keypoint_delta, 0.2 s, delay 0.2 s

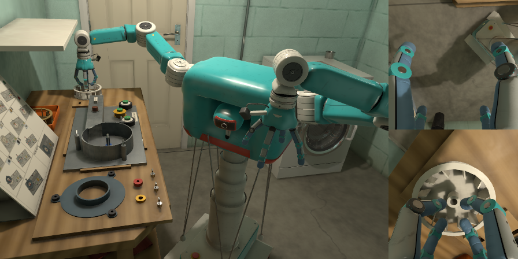R -492 530 1408, -1 100 1, 25 1 -97, 32, tips 0 -22 123, 22 0 123, 0 23 123, -22 0 123. L 219 393 646, 0 100 0, -83 0 55, 126, tips 0 73 123, 73 0 123, 0 -73 123, -73 0 123. Base. Camera 603, 3 47 88, 100 -6 0

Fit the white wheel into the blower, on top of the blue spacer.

R500520501501501505503500496t500500500i500500500m500500500r500500500 L500500500 B500500500
